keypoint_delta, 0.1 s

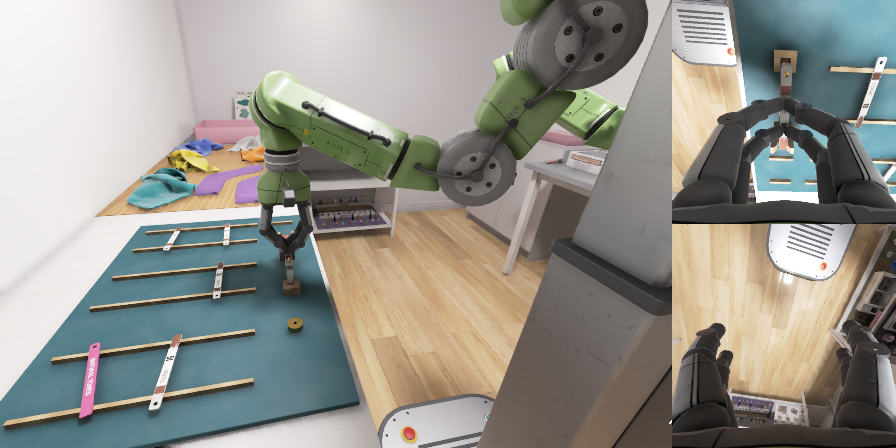R 386 234 738, 0 100 0, -89 0 -46, 126, tips 18 -74 147, 18 74 147, -18 74 147, -18 -74 147. L -89 292 511, 0 100 1, -97 0 -23, 0, tips 18 6 145, 18 -7 146, -18 -7 146, -18 8 146. Base. Camera 370, 1 44 90, 100 -2 0

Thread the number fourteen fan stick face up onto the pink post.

R500500500 L500508500499500500499500500t500491496i500515492m500515492r500483491 B500500500
